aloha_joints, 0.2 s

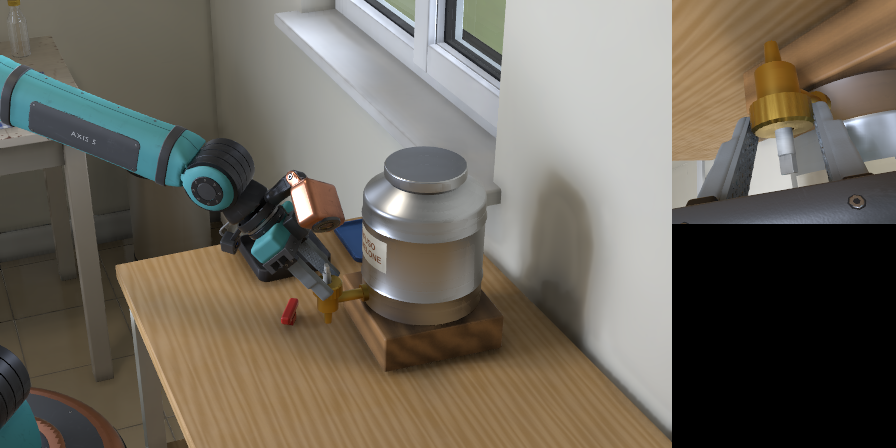R joints 13 -11 117 6 30 -9, 677 -129 963, 69 -10 -72, 14 99 -1, 42. Camera 767 -1520 1843, -5 87 -49, 100 5 -1
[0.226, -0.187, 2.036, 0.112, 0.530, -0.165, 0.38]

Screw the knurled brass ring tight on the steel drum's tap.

[0.143, -0.182, 2.031, -0.333, 0.554, 0.458, 0.29]
